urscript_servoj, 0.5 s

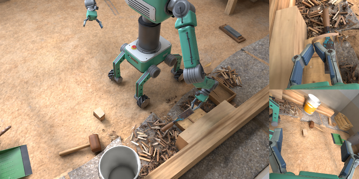R joints 132 74 -22 127 55 -42 -30, 274 -325 525, 48 82 -31, 86 -38 33, 116. L joints 39 44 3 88 138 -93 1, 88 565 234, 72 3 -70, 4 -100 0, 3. Torso joints 4. Base. Camera 989 994 1613, -40 -47 -78, -76 65 -1
servoj([2.3077, 1.2932, -0.3909, 2.2119, 0.9658, -0.7302, -0.5222]) # right
rq_move(0) # right
servoj([0.6836, 0.7624, 0.0491, 1.5283, 2.4052, -1.6257, 0.0258]) # left
rq_move(249) # left
set_torso([0.004])
set_base([0.000, 0.000, 0.0000])

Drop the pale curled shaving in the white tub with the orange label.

servoj([2.3104, 1.2920, -0.3961, 2.2136, 0.9665, -0.7326, -0.5260]) # right
servoj([0.6815, 0.7626, 0.0502, 1.5273, 2.4050, -1.6282, 0.0258]) # left
rq_move(255) # left
set_base([0.105, -0.011, -0.0725])
